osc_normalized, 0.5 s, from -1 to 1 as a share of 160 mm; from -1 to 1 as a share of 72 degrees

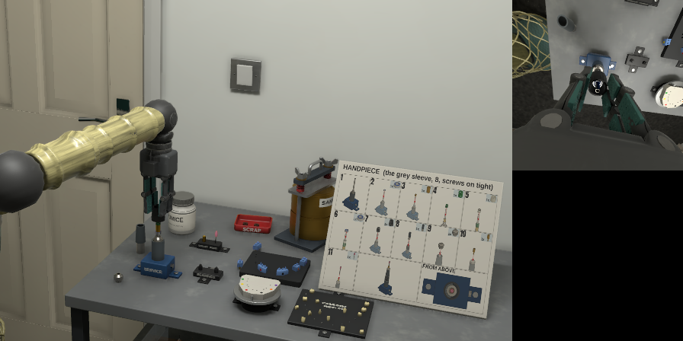R 625 -216 190, 0 0 -100, 84 -54 0, 29. Base. Camera 562 -1902 896, 17 93 -34, 99 -16 5

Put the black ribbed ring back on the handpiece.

[0.004, 0.000, -0.276, 0.000, 0.000, 0.000, 0.59, 0.000, 0.000, 0.000]
